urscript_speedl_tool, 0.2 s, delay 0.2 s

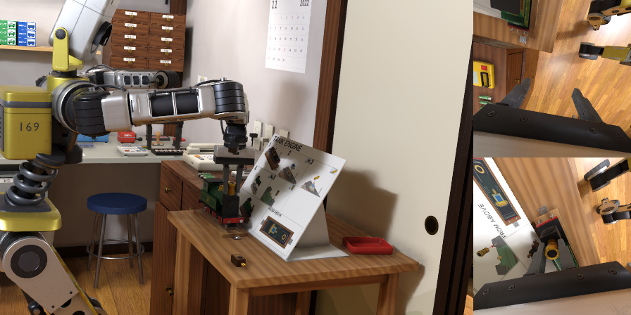R 15 405 1668, 0 100 0, -98 0 -18, 23. L -209 334 1878, 0 100 0, -92 0 -39, 82. Base. Camera 537, 1 19 98, 100 -7 0

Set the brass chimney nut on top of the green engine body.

speedl(in_tool([0.000, 0.000, 0.000, 0.00, 0.00, -2.02]), a=5) # right
rq_move(175) # right
speedl(in_tool([0.000, 0.000, 0.000, 0.00, 0.00, 0.00]), a=5) # left
rq_move(65) # left
set_base([0.000, 0.000, 0.00])
